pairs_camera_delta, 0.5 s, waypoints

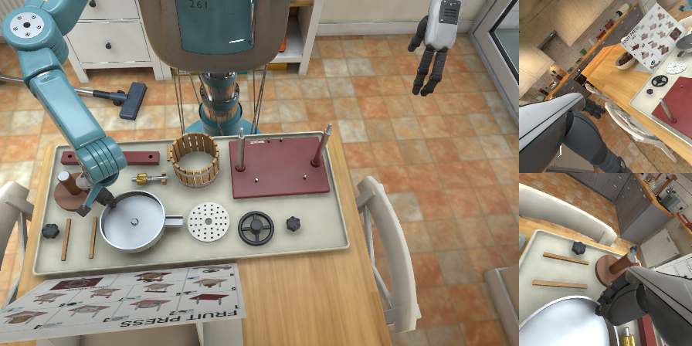R -348 68 860, 17 59 79, -84 -32 43, 0, tips 16 42 123, 21 52 124, 5 52 125. L 316 -213 746, -6 48 87, 8 -87 48, 96, tips 15 12 123, 21 -106 124, 4 -106 125. Base. Camera 860, 6 -48 -88

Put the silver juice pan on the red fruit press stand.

R: position x=+3 y=-19 z=-35 rotation rx=-0.3 ry=+0.4 rz=-0.2 grip=+1 thumb thumb_x=+7 thumb_y=+41 thumb_z=-28 index index_x=-1 index_y=-25 index_z=-15 middle middle_x=+1 middle_y=-17 middle_z=-11 | L: position x=+0 y=+0 z=+0 | base forward=+0 left=+0 turn_left=+0.0
